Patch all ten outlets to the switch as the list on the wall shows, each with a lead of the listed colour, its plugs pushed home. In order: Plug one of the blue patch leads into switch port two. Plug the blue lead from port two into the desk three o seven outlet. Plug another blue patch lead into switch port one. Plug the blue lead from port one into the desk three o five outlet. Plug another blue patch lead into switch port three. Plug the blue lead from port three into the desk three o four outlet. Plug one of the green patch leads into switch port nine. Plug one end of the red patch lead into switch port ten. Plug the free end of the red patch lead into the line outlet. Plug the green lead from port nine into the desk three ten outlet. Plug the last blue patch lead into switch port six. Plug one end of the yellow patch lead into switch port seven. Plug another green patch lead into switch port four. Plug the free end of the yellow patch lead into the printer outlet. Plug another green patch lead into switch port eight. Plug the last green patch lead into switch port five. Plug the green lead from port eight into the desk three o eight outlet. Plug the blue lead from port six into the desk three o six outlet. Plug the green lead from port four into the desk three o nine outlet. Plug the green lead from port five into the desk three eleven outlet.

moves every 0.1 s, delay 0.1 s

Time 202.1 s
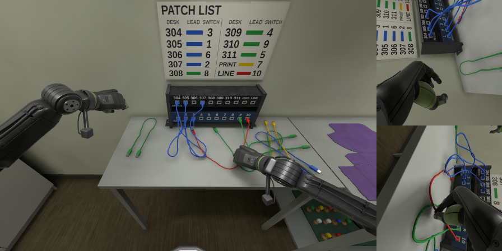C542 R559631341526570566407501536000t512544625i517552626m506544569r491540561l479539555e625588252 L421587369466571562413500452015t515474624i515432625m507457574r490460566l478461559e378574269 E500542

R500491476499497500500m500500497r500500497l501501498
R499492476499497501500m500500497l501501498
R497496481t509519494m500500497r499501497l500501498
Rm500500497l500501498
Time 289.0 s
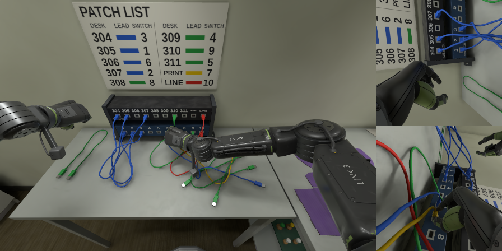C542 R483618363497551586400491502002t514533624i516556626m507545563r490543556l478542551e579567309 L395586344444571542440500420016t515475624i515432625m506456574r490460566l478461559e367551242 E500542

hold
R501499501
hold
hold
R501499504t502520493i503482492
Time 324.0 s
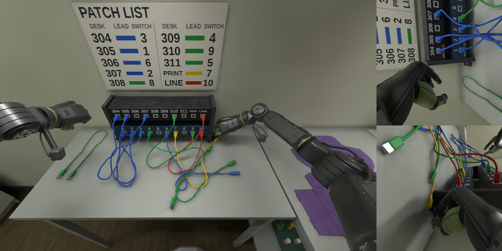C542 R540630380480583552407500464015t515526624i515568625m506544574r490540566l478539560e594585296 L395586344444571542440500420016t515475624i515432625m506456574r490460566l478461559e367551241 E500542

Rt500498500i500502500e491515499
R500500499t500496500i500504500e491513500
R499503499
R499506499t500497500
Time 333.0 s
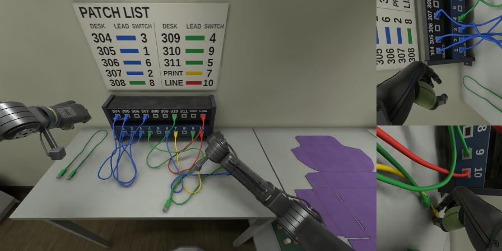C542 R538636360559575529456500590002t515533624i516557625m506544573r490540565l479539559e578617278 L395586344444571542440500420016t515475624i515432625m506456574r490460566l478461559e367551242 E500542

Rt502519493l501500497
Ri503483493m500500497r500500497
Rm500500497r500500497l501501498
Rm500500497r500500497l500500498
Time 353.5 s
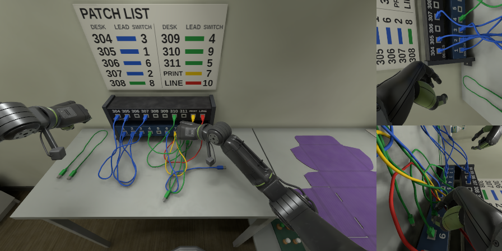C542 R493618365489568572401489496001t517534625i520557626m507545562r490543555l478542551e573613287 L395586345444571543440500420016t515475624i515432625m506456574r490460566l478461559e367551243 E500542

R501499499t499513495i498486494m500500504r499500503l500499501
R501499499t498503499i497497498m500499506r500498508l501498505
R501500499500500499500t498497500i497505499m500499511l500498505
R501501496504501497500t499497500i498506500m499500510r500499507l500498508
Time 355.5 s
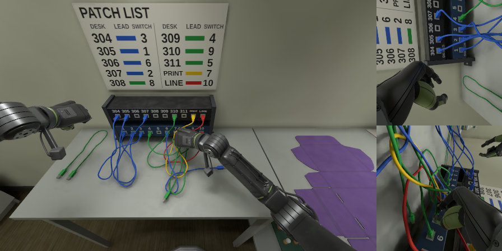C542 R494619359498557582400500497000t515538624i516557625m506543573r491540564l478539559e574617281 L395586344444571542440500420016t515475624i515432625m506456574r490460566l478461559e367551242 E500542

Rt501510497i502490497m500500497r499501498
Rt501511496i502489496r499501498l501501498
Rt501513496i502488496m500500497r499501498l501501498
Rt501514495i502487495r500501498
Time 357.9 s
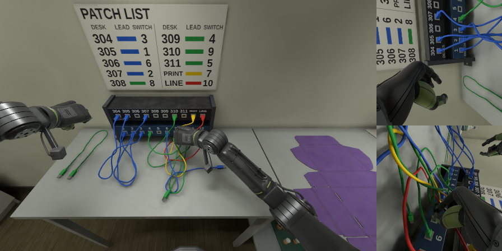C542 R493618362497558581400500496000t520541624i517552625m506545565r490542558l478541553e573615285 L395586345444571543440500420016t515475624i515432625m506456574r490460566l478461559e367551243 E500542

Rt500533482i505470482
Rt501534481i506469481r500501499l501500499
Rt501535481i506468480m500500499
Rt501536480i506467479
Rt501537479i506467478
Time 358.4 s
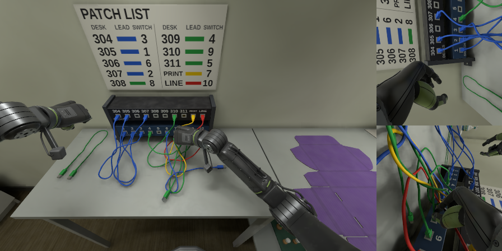C542 R493618362497558581400501496000t519541624i517552625m506544564r490543557l479541552e573615285 L395586345444571543440500420016t515475624i515432625m506456574r490460566l478461559e367551244 E500542

Rt502538478i507466477r499500499l500501499
R504500512
R503500506t500527486i504476486m500500502r500499501l500500501
R502499500t497504497i500497497m500497504r500498504l501499503
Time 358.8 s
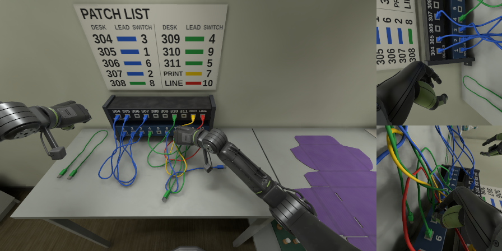C542 R493618362498558581400501497000t519541624i517552625m506544564r490543556l478542551e573615285 L395586345444571543440500420016t515475624i515432625m506456574r490460566l478461559e367551243 E500542

R501499499t496487500i498513500m500499506r500498508l501497506
R501499499t497483501i498516501m500500505l501498507
Rt496481501i497518501m500501505r500499505
R502497496t497486501i498515501m500500505r500500504l500500504
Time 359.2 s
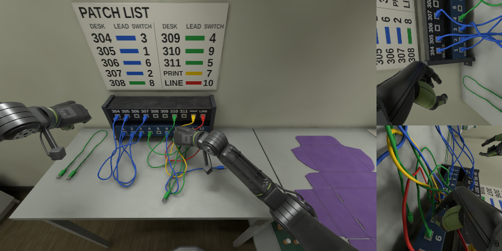C542 R493617361498557582400500498007t516530624i516562625m506543570r490540564l479539558e574616282 L395586344444571542440500420016t515475624i515432625m506456574r490460566l478461559e367551242 E500542

R506487482t499497500m500500503r500500504l500500503
R514478470t500502500i499509501m500500502
R532479474t501504500l500501500
R548486485i500501500r500500499l500500499
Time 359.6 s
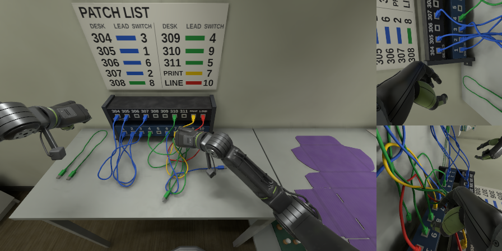C542 R498611352498557582400500497020t514524624i514574625m506543574r490540568l479539561e581615279 L395586344444571542440500420016t515475624i515432625m506456574r490460566l478461559e367551242 E500542

R555491492i500496500e544490481
R556492494i501494500e544487479
R554492494i501494500r500500499e544483477
R549492494
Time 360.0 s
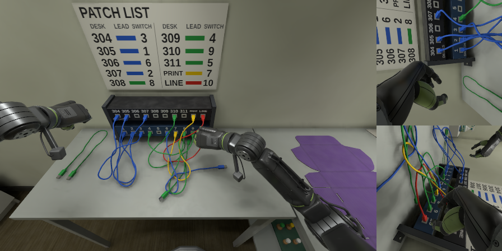C542 R521607349498557582400500498016t515526624i515571625m506543574r490540567l479539560e601609270 L395586344444571542440500420016t515475624i515432625m506456574r490460566l478461559e367551242 E500542

R530494496
R510497499
hold
hold
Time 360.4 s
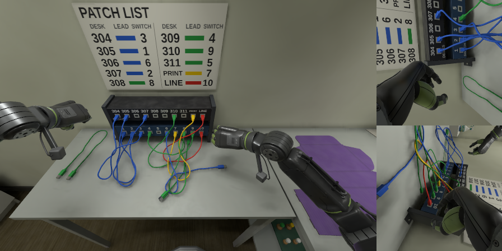C542 R531605349498557582400500498015t515526624i515569625m506543574r490540566l479539560e607606267 L395586344444571542440500420016t515475624i515432625m506456574r490460566l478461559e367551242 E500542

hold
hold
R502507499498492499500
R502514499495485498500
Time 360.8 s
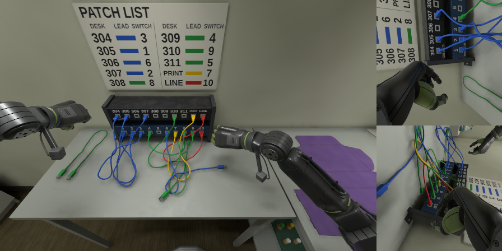C542 R531607349495558581400501493015t515526624i515569625m506543574r490540566l479539560e608604267 L395586344444571542440500420016t515475624i515432625m506456574r490460566l478461559e367551242 E500542

R502516500494483498500
R502516500495483499500
R501516500495483499500
R501515500494482498500
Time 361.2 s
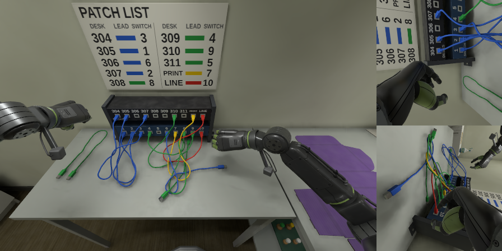C542 R531614348479564574404502471015t515526624i515569625m506543574r490540566l479539560e610600269 L395586344444571542440500420016t515475624i515432625m506456574r490460566l478461559e367551242 E500542

R501515500494482498500
R500516501495483498500
R498518501495483498500
R494518501495483498500
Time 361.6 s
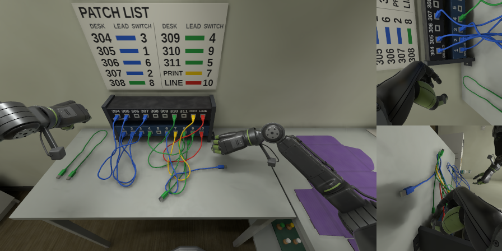C542 R530622349463571560416501446015t515526624i515569625m506543574r490540566l479539560e605600276 L395586344444571542440500420016t515475624i515432625m506456574r490460566l478461559e367551242 E500542

R485518502497488499500
R477517504498494499500
R474513503
R473508502
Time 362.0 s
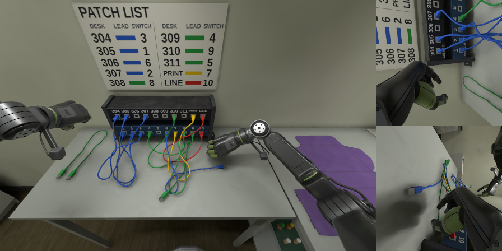C542 R522630350456574550425500434015t515526624i515569625m506543574r490540566l479539560e596603282 L395586344444571542440500420016t515475624i515432625m506456574r490460566l478461559e367551242 E500542

R473504502
R473500502
R473500501
R473500500
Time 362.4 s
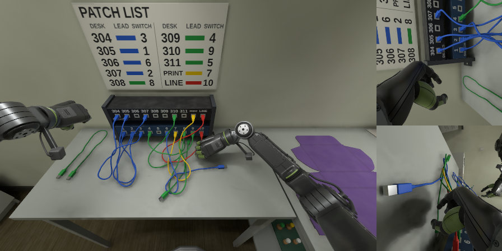C542 R508632351456575550425500434015t515526624i515569625m506543574r490540566l479539560e589605286 L395586344444571542440500420016t515475624i515432625m506456574r490460566l478461559e367551242 E500542

R473500500
R475500501
R485499500m500501501
R495499499
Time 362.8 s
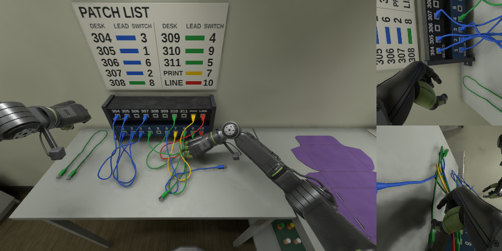C542 R498632351456574550425500434015t515526624i515569625m506543574r490540566l479539560e582606289 L395586344444571542440500420016t515475624i515432625m506456574r490460566l478461559e367551242 E500542

hold
hold
R500503499m499501500
R500506499
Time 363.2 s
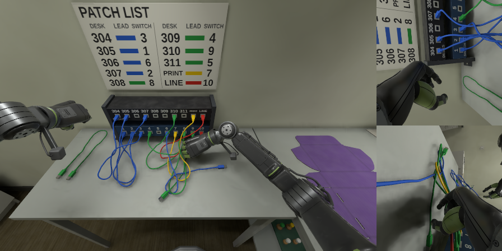C542 R498633351456574550425500434015t515526624i515569625m506544574r490540566l479539560e582606289 L395586344444571542440500420016t515475624i515432625m506456574r490460566l478461559e367551242 E500542

R500507499
R501505499i499499500m500500501r500501501
R501503499
hold
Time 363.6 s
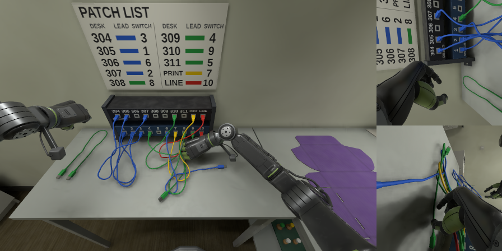C542 R498635351456574550425500434015t515526624i515568625m506544574r490540566l479539560e581607288 L395586344444571542440500420016t515475624i515432625m506456574r490460566l478461559e367551242 E500542

hold
hold
hold
hold
R500500499
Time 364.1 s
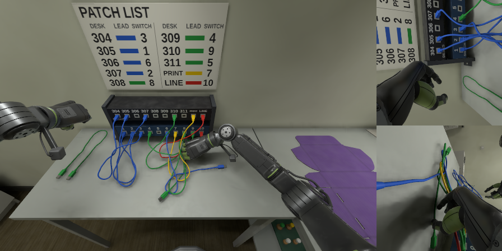C542 R498635351456574550425500434015t515526624i515568625m506544574r490540566l479539560e581607288 L395586344444571542440500420016t515475624i515432625m506456574r490460566l478461559e367551242 E500542

R500501499
R500502499
R500502500r500500501
R500503500
R501499499
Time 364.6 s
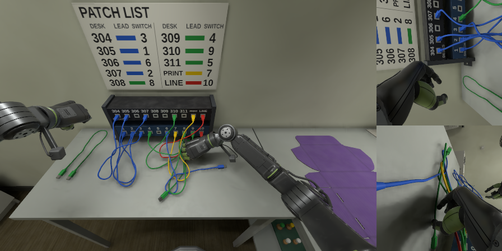C542 R498636351456574550425500434015t514526624i515568625m506544574r490540566l479539560e581607288 L395586344444571542440500420016t515475624i515432625m506456574r490460566l478461559e367551242 E500542

hold
hold
R500499500
hold
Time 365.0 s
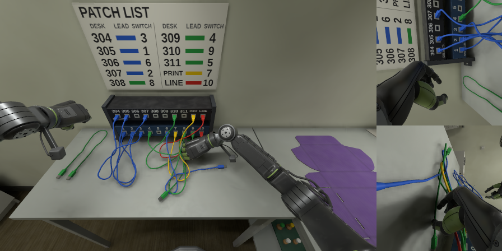C542 R498636351456574550425500434015t515526624i515568625m506544574r490540566l479539560e581607288 L395586344444571542440500420016t515475624i515432625m506456574r490460566l478461559e367551242 E500542

hold
R505499500502499498500r499500501
R510499500503499497500
R512498500503500497500
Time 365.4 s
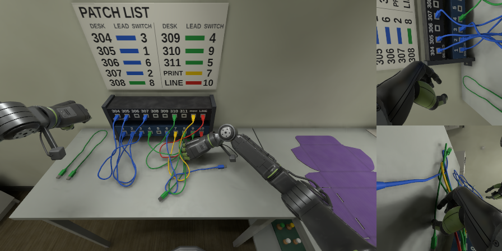C542 R500636351457574552425503434015t515526624i515568625m506544575r490540567l479539560e583607288 L395586344444571542440500420016t515475624i515432625m506456574r490460566l478461559e367551242 E500542

R513498500502500497500
R514499500502500498500i501500500
R513499500m500499499r501499500
R513499499r501500499
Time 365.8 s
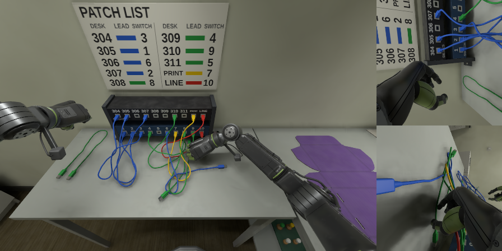C542 R504635351459574554425507434015t515526624i515569626m506544575r489540567l479539560e586606287 L395586344444571542440500420016t515475624i515432625m506456574r490460566l478461559e367551242 E500542

R513500499500501500500i500499500
R513500498500504500500
R513500497500508500500i500498500
R511499497500511500500
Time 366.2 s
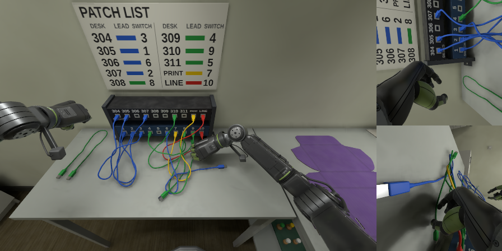C542 R510635351462574556423507437015t515526624i515569626m506543574r490540566l479539560e591606283 L395586344444571542440500420016t515475624i515432625m506456574r490460566l478461559e367551242 E500542

R508499497500512500500
R506499497500511500500
R506499497500511500500i500499499
R506499497500511500500
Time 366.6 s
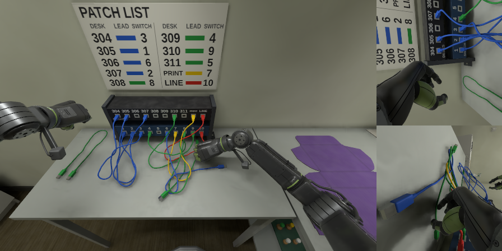C542 R513635350472574561413507452015t515526624i515568626m506543574r490540566l479539560e595607279 L395586344444571542440500420016t515475624i515432625m506456574r490460566l478461559e367551242 E500542

R507499497500512500500
R507499497500512500500
R506499497500511500500
R506499497500511500500m501500500r499500500
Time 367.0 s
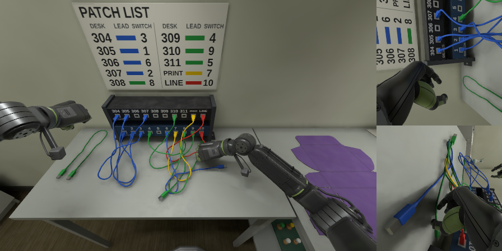C542 R516635349484574565406508468014t515526624i515567625m506543574r490540566l479539560e597609275 L395586344444571542440500420016t515475624i515432625m506456574r490460566l478461559e367551242 E500542

R506499497500511501500i500501500
R506499497500511501500
R506499497501512500500
R506499496501512500500m500501499
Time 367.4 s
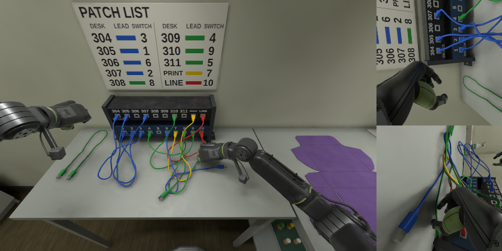C542 R519635349495574567401507485015t515526624i515568625m507543574r489540566l479539560e597611272 L395586344444571542440500420016t515475624i515432625m506456574r490460566l478461559e367551242 E500542

R506499497500511500500i500499501
R506499497500511500500r501500500
R506499497500511500500m499500500
R505500497500512500500
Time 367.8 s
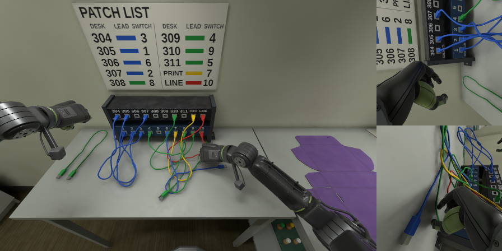C542 R522635347508574567400507504016t515526624i515569626m507544573r490540566l479539560e596614269 L395586344444571542440500420016t515475624i515432625m506456574r490460566l478461559e367551242 E500542

R505500498500512500500m499499501
R506500498500511500500
R506500498500511500500i500498499
R505499497500512500500
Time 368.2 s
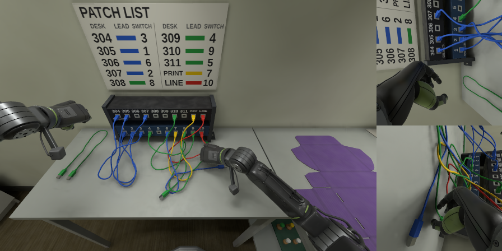C542 R524635347518574565402507519015t515526624i515569626m506543574r490540566l479539560e593618266 L395586344444571542440500420016t515475624i515432625m506456574r490460566l478461559e367551242 E500542

R505499498500512500500
R505499498500511500500
R505499498500511500500
R504499498501511500500
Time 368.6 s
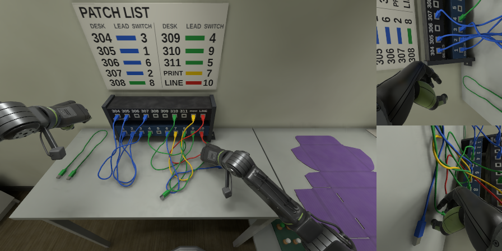C542 R526635346530574560408507538014t515526624i515567625m506543574r490540566l479539560e588621264 L395586344444571542440500420016t515475624i515432625m506456574r490460566l478461559e367551242 E500542

R505499498500512500500
R505499498500512500500i499500500
R504499498500511500500
R504500498500511499500
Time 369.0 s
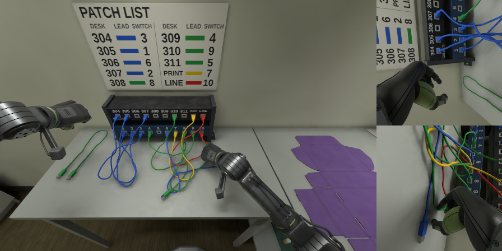C542 R528635345539574554415507552014t515526624i515567625m506543574r490540566l479539560e583624263 L395586344444571542440500420016t515475624i515432625m506456574r490460566l478461559e367551242 E500542

R504499498500511500500
R505499499500511500500
R505499499500511500500
R503499499500507500500
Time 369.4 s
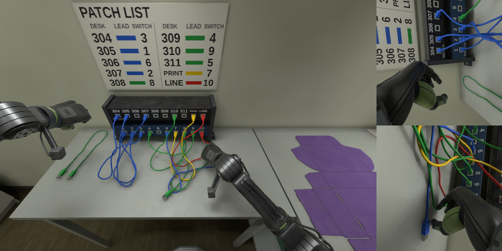C542 R530635345548574547425507566014t515526624i515567625m506543574r490540566l479539560e577626263 L395586344444571542440500420016t515475624i515432625m506456574r490460566l478461559e367551242 E500542

hold
Ri500501500
hold
Rm500495502r500498493l500499494
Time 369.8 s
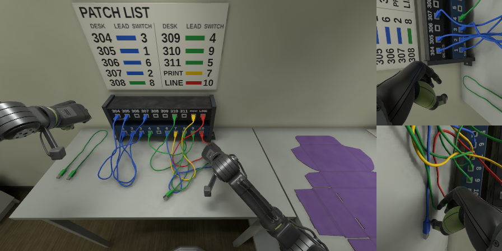C542 R531635344550574545428507569015t515526624i515567625m506543574r490540566l479539560e577627263 L395586344444571542440500420016t515475624i515432625m506456574r490460566l478461559e367551242 E500542

Rm500500506
Rm500500507r500498494
Rm500501508
hold
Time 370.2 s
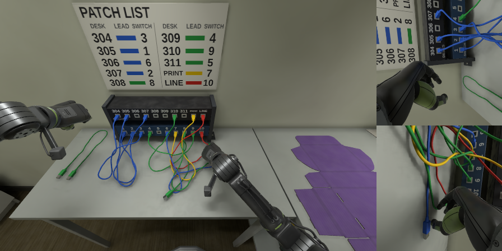C542 R531635344550574545428507569014t515526624i515568625m506542580r491538560l479538554e577627263 L395586344444571542440500420016t515475624i515432625m506456574r490460566l478461559e367551242 E500542

Rm500499505
Rm500499505
Rm500499505
Rm499499505
Rm499500505
Rm500500505
